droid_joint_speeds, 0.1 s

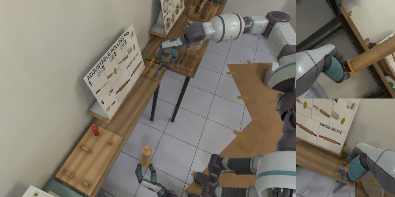R joints 75 79 -58 119 62 -53 52, 655 -368 979, 1 22 -98, 100 -4 0, 18, tips 21 31 153, 23 85 155, 8 54 93. L joints 8 30 -29 90 39 31 74, 528 159 645, 57 -82 2, -82 -57 0, 18, tips 21 -38 153, 29 -74 155, 6 -77 155. Torso joints 470. Base. Camera 447 449 1804, 19 -52 -83, -91 -42 6

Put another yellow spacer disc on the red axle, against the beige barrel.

[0.21, -0.26, -0.09, -0.51, -0.05, -0.18, -0.53, 0.85, 0.000, 0.000, 0.000, 0.000, 0.000, 0.000, 0.000, 0.000, 0.000, 0.00, 0.00, 0.00, 0.00, 0.00, 0.00, 0.00, 0.97, 0.000, 0.000, 0.000, 0.000, 0.000, 0.000, 0.000, 0.000, 0.000, -0.001, 0.000, 0.000, 0.00]
